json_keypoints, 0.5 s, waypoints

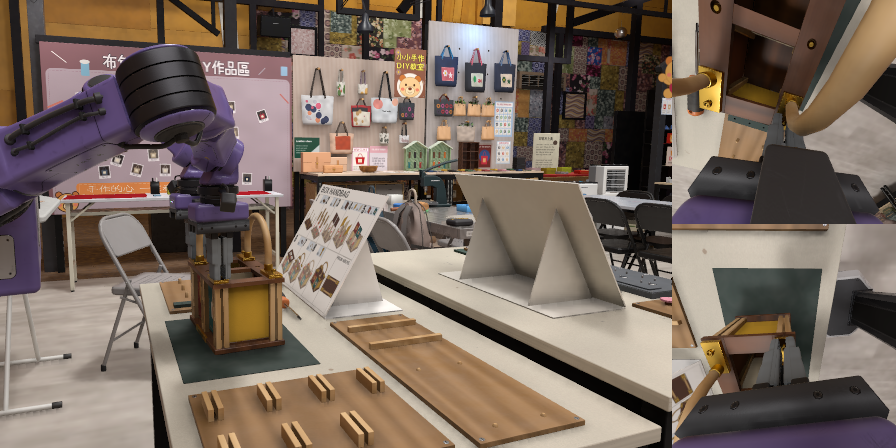R 409 -130 144, 0 0 -100, -100 -9 0, 8. L 416 70 145, 0 -1 -100, -100 -9 0, 8. Base. Camera 143 -1082 363, 46 88 -14, 89 -46 0
{"right": {"points": [408.7, -130.1, 264.0, 422.6, -129.0, 144.0, 394.6, -131.5, 144.0]}, "left": {"points": [416.4, 71.2, 265.0, 402.3, 69.2, 145.1, 429.9, 71.6, 145.0]}, "base": [0.0, 0.0, 0.000]}

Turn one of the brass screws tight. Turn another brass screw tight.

{"right": {"points": [409.8, -128.8, 263.9, 419.9, -135.9, 143.8, 399.2, -121.6, 143.9]}, "left": {"points": [417.7, 71.3, 264.9, 406.7, 78.0, 145.0, 427.1, 64.1, 144.9]}}
